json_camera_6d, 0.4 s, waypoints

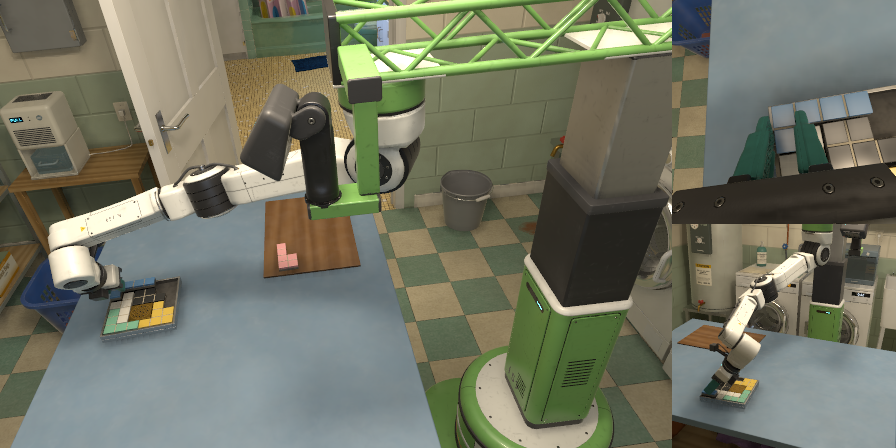R -558 158 1215, -5 29 96, 98 -17 10, 25. Base. Camera 1693, -7 -81 -59
{"arm": {"position": [-0.558, 0.158, 1.215], "rotation": [-0.190, -0.942, 0.276, 0.980, -0.168, 0.103], "gripper": 0.025}, "base": [0.000, 0.000, 0.000]}

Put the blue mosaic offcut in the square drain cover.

{"arm": {"position": [-0.558, 0.160, 1.218], "rotation": [-0.203, -0.938, 0.280, 0.978, -0.181, 0.105], "gripper": 0.000}, "base": [0.000, 0.000, 0.000]}
